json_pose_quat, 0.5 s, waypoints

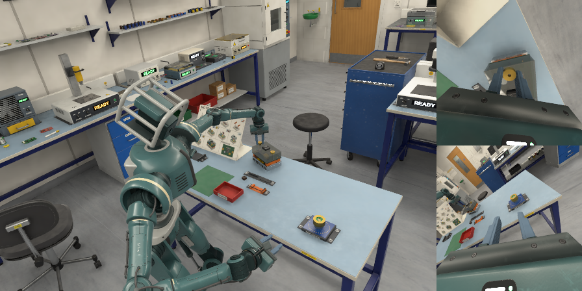R 495 -197 1014, 48 82 -31, 76 -56 -32, 36. L 353 713 900, -1 0 -100, 98 22 0, 26. Base. Camera 562 -984 1883, -24 84 -50, 97 21 -12
{"right": {"position": [0.495, -0.197, 1.014], "rotation": [0.377, -0.761, -0.277, -0.450], "gripper": 0.036}, "left": {"position": [0.353, 0.713, 0.900], "rotation": [0.002, -0.624, -0.781, 0.001], "gripper": 0.026}, "base": [0.000, 0.000, 0.000]}

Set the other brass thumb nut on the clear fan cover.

{"right": {"position": [0.495, -0.197, 1.013], "rotation": [0.377, -0.761, -0.278, -0.449]}, "left": {"position": [0.353, 0.715, 0.899], "rotation": [0.003, -0.890, -0.456, 0.001], "gripper": 0.020}}
